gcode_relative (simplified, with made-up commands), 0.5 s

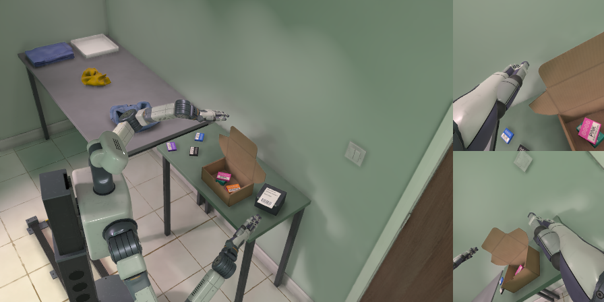R 525 -178 995, 11 99 4, 99 -11 0, 28, tips 55 103 75, 27 141 101, 4 153 102, -18 145 97, -39 120 89. L 620 305 1082, 32 -8 -94, -91 -30 -28, 28, tips 55 -104 74, 27 -143 97, 4 -150 106, -18 -145 98, -40 -123 85. Base. Camera -37 -1092 2242, 36 68 -64, 91 -40 9

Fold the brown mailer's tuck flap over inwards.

T1 G91 G1 X11.2 Y54.8 Z10.2 A7.1 B-3.1 C18.8 S28.5
T2 G91 G1 X42.6 Y-11.0 Z44.3 A-15.0 B-6.2 C6.0 S28.1
M100 (base) 0.1 -0.3 0.0
